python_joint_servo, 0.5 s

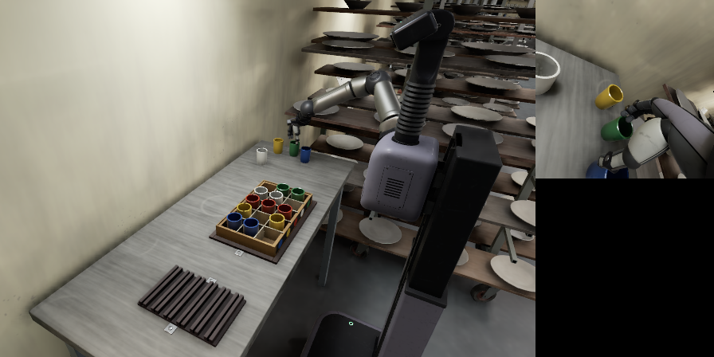R joints 144 52 6 92 -99 -42 81, 531 -432 110, -1 0 -100, 71 -71 -1, 63, tips 13 1 104, 20 77 105, 5 77 105, -8 34 55. Torso joints 770. Base. Camera 37 860 696, 37 -78 -50, -89 -45 4
arm.servo_j([2.515, 0.901, 0.109, 1.605, -1.731, -0.737, 1.408])
arm.gripper.move(0.063)
arm.move_thumb(0.013, 0.001, 0.104)
arm.move_index(0.020, 0.077, 0.105)
arm.move_middle(0.005, 0.077, 0.105)
arm.move_ring(-0.008, 0.034, 0.055)
torso.move(0.770)
base.move(0.000, 0.000, 0.000)

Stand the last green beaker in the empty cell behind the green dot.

arm.servo_j([2.362, 0.936, 0.160, 1.351, -1.590, -0.646, 1.165])
arm.gripper.move(0.062)
arm.move_index(0.020, 0.076, 0.105)
